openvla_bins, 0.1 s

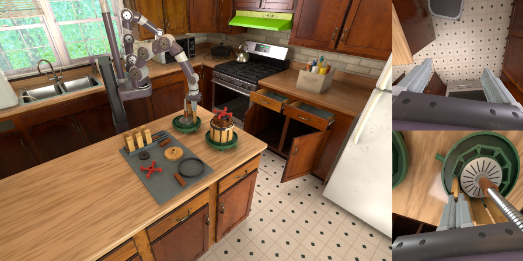R -12 -155 1471, 3 82 57, -96 -14 25, 5. L -300 -625 1822, 4 83 56, -37 -51 78, 94. Base. Camera 1777, -3 -82 -57

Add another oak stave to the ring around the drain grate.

128 129 129 128 128 128 0 128 128 128 128 128 128 255 128 128 128
